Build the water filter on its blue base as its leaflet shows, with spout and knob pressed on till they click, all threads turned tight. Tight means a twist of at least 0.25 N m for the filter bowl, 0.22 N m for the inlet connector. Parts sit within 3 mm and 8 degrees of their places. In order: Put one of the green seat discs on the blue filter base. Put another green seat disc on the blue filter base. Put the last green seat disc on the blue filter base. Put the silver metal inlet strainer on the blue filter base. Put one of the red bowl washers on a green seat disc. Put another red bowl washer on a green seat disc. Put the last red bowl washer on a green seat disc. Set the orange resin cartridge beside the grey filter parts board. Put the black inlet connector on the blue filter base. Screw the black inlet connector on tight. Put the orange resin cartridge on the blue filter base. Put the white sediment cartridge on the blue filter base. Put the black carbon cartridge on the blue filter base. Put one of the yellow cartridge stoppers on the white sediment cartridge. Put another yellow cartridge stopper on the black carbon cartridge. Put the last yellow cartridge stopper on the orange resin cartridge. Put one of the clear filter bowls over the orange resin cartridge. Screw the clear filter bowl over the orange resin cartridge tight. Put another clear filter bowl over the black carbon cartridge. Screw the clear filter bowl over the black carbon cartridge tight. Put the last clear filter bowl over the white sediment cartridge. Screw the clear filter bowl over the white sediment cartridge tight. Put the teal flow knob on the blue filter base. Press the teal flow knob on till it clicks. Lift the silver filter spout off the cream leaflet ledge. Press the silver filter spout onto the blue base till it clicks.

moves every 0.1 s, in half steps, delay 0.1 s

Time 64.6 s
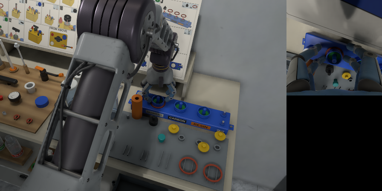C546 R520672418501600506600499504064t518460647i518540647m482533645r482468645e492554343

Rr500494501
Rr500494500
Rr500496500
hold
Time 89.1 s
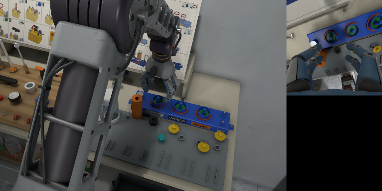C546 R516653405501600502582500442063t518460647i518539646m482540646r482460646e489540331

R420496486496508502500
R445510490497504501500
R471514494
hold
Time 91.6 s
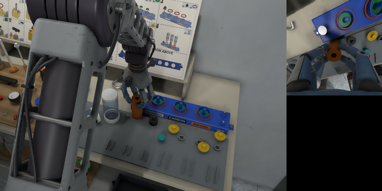C546 R500662403500600501578500438022t518481647i518519647m482520647r482481647e481539333

Rt500499500i500495500m500500499r500501500
Rt500503498i500496498m500495498r500505498
Rt500510496i500487494m500486494r500514494
Rt500517493i500480490m500477491r500523490
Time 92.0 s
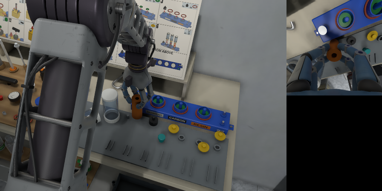C546 R500662403500600501578500438017t519482646i518516647m482519646r482482647e481539333

R499496497t500517493i500477489m500475489r500525488
R499480490500502500500
R499464478500504500500m500477490r500524489
R498468445500516500500
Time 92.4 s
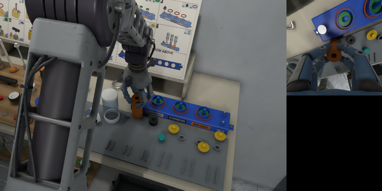C546 R500659401500600501578500437011t519487645i518514645m482516645r482484646e480536329

R496486418498528499500
R497508428498522499500
R498522454497510501500
R499518478
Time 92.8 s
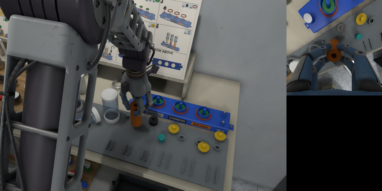C546 R499658387500600500568500426011t519487645i518514645m482516645r482484646e479530321

hold
R501500498500500500500
hold
R500500500
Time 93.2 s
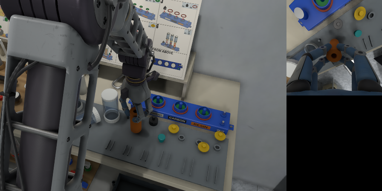C546 R499659385500600500567500426011t519487645i518514645m482516645r482484646e480530321

R501504503502500501500
R501508503
R501510503501500503500
R499510502
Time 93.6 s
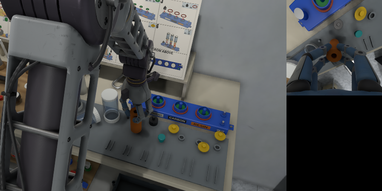C546 R499660385500600501567501426011t519487645i518514645m482516645r482484646e480531322

R500508500
R500506500
hold
hold
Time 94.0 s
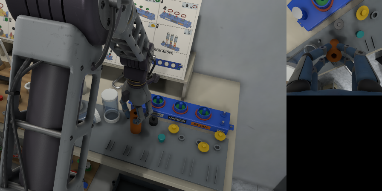C546 R499662386499600501567501426011t519487645i518514645m482516645r482484646e481532323

hold
Rt499509496i500485493m500483493r500517492
Rt499498500i500499499m500497499r500504498
Rt499490501i500509501m500507501r500493500
Rt499489501i500512501m500509501r500492500
Rt499489501i500512502m500509501r500491501
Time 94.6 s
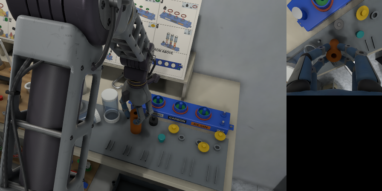C546 R499662386499600501567501426021t519481646i518518646m482519646r482481646e481532323

Rt500495501i500506501m500505501r500495501
Rt500499500i500501500m500501500
Rt500501500r500501500
Rt500502500r500501500
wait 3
R500498500
R500496500
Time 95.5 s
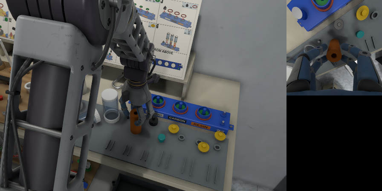C546 R499662386499600501567501426033t518475647i518525646m482525647r482475647e480531323

R500482500
R502466501
R518454509500490500500
R539452521501476498500
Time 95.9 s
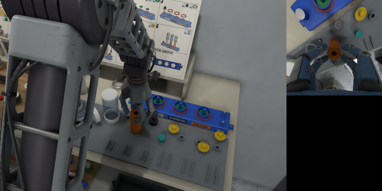C546 R500657386499600501568501426033t518475647i518525646m482525647r482475647e480529320

R556476532499460497500
R565512535499448497500
R554558531499456497500
R533586518501472498500
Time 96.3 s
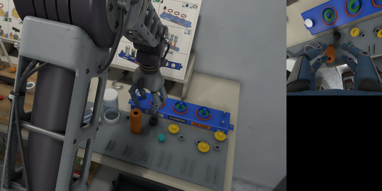C546 R512655392500600500587500451033t518475647i518525646m482525647r482475647e486535325

R515584509500484500500
R506560501
R500532500
R500510500
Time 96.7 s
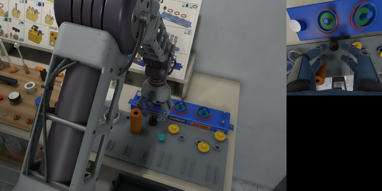C546 R515671394500600500592500460033t518475647i518525646m482525647r482475647e490542333

hold
hold
R500516500
R502534501500498500500
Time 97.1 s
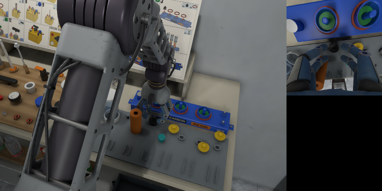C546 R515672394500600500592500460033t518475647i518525646m482525647r482475647e490542333

R502540501
R500534500
R500522500
hold
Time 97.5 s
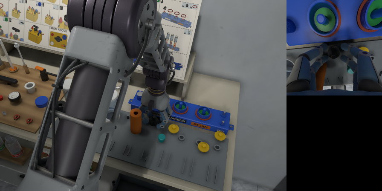C546 R515680394500600500592500461033t518475647i518525646m482525647r482475647e492546337

R500500500
hold
Rt500502500i500499500m500498500r500502500
Rt500505500i500496500m500495500r500505500
Rt500505500r500505500
Rt500505500i500496500m500495500r500505500
Rt500505500i500496500m500495500r500505500
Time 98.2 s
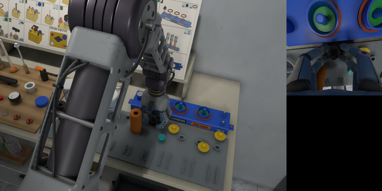C546 R515680394500600500592500461026t518480647i518522646m482522647r482479647e492546337

Rt500505500i500496500m500495500r500505500
Rt500505500i500496500m500495500r500505500
Rt500505500i500496500m500495500r500505500
Rt500505500i500496500m500495500r500505500
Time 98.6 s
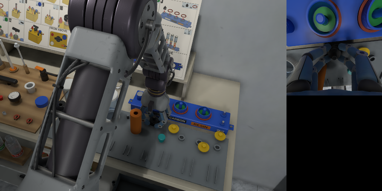C546 R515680394500600500592500461016t518485647i518518646m482516647r482484647e492546337

Rt500500499i500495500m500500499r500501500
Rt500502499i500498499m500496499r500504499
Rt500506497i500493497m500491496r500509496
Rt500510496i500489495m500486495r500514494
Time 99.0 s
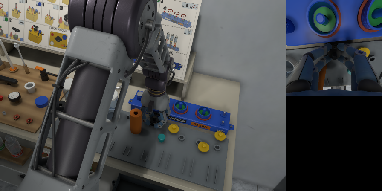C546 R515680394500600500592500461013t518487647i518515647m482516647r482486647e492546337

Rt500510496i500488495m500486494r500514494
R500496500r500510496
R499480502m500488495
R497458505r500510496
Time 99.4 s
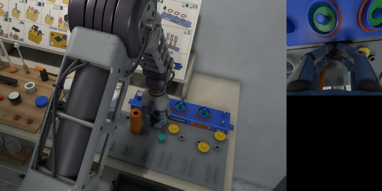C546 R515680394500600500592500461007t519490646i518514645m482513646r482489646e492546337

R484434526
R476422544500496500500
R476442544500468500500
R483472532500440500500
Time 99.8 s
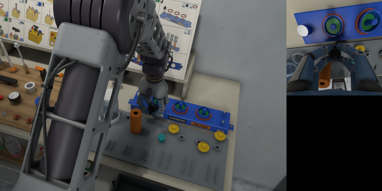C546 R512667400501600501592500462007t519490646i518514645m482513646r482489646e488541333

R489490522498424499500
R492492514498416499500
R494496510500414500500
R495496511500414500500
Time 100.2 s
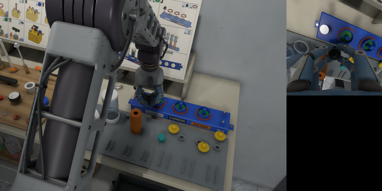C546 R510662405501600500597499523007t519490646i518514645m482513646r482489646e485542334

R495498511500414500500
R495498509500414500500
R495496509500414500500
R495496509500414500500
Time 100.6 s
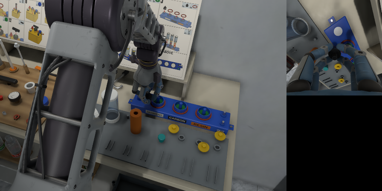C546 R509662407501600500563499577007t519490646i518514645m482513646r482489646e485542335

R495498509500414500500
R496498510498414499500
R496498510498414499500
R496498507500414500500
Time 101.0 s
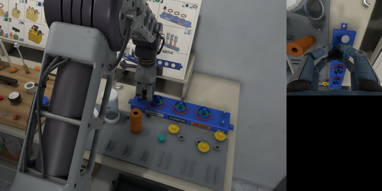C546 R508661409501600500503500600007t519490646i518514645m482513646r482489646e484543336

R496498507500414500500
R495498509500414500500
R495498509500414500500
R496498507500416500500
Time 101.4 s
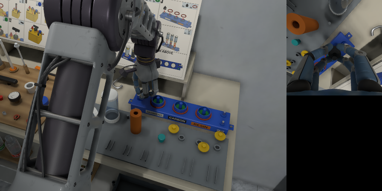C546 R507661411501600501448500586007t519490646i518514645m482513646r482489646e484543337

R496498507498416499500
R495500509498418499500
R496500510500420500500
R496500510500422500500
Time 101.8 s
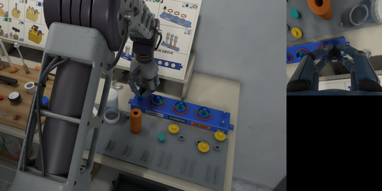C546 R506660413501600501405501531007t519490646i518514645m482513646r482489646e483545338

R495498509500426500500i501489496m501488496r501510496
R495500509500428500500i501489496m501488496r501510496
R496500507500430500500i501489496m501488496r501510496
R496502507498432499500t498507497i501489496m501488495r501510496
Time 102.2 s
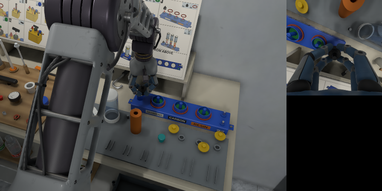C546 R505660415501600501403501475007t519490646i518513645m482512646r482489646e483545339

R495500509498436499500i501489496m501488495r501510496
R494502510500440500500i501489496m501488495r501510496
R495504511500442500500t499507497i501490496m501488495r501510496
R495510511500448500500i501490496m501488495r501510496
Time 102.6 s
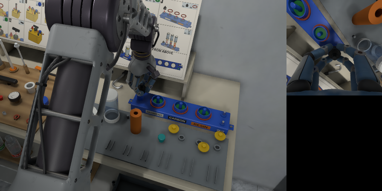C546 R504660416501600500422501438007t519490646i518513645m482512646r482489646e483546340

R494520510500462500500i501490496m501488495r501510496
R495524509500476500500i501490496m501488495r501510496
R498518503i501490496m501488495r501510496
R500506500i501490496m501488495r501510496
